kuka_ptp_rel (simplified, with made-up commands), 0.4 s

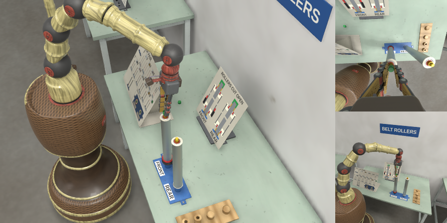R joints 20 16 18 76 -6 75 -47, 591 -231 406, -11 -7 -99, 48 -88 0, 17. Torso joints 170. Base. Camera 805 -1279 1539, -13 67 -73, 99 16 -3

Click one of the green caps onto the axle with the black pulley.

PTP_REL {A1 0.00, A2 0.16, A3 1.09, A4 1.07, A5 -0.08, A6 -2.27, A7 0.25}
GRIP(0.4)
